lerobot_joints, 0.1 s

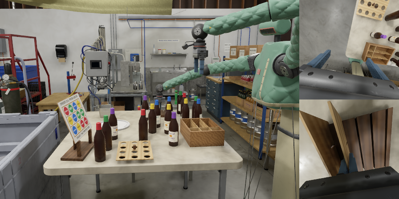R joints 73 58 -95 62 -89 68 -82, 847 -691 65, 0 0 -100, -100 8 0, 4. L joints -30 130 30 105 122 -76 31, 726 416 546, 0 0 -100, 0 -100 0, 110. Torso joints 929. Base. Camera 1053 1752 667, -4 -98 -20, -100 4 -1
{"right_j1.pos": 73.0, "right_j2.pos": 58.4, "right_j3.pos": -95.0, "right_j4.pos": 62.0, "right_j5.pos": -88.7, "right_j6.pos": 68.2, "right_j7.pos": -81.6, "right_grip.pos": 3, "left_j1.pos": -29.7, "left_j2.pos": 129.8, "left_j3.pos": 30.3, "left_j4.pos": 104.7, "left_j5.pos": 121.7, "left_j6.pos": -76.4, "left_j7.pos": 31.5, "left_grip.pos": 100, "t1.pos": 928.7, "forward.pos": 0.0, "left.pos": 0.0, "turn_left.pos": 0.0}

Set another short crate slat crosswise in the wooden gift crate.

{"right_j1.pos": 73.9, "right_j2.pos": 58.7, "right_j3.pos": -95.8, "right_j4.pos": 62.4, "right_j5.pos": -88.3, "right_j6.pos": 68.3, "right_j7.pos": -81.4, "right_grip.pos": 0, "left_j1.pos": -29.6, "left_j2.pos": 129.8, "left_j3.pos": 30.3, "left_j4.pos": 104.6, "left_j5.pos": 121.7, "left_j6.pos": -76.5, "left_j7.pos": 31.4, "left_grip.pos": 100, "t1.pos": 927.5, "forward.pos": 0.0, "left.pos": 0.0, "turn_left.pos": 0.0}
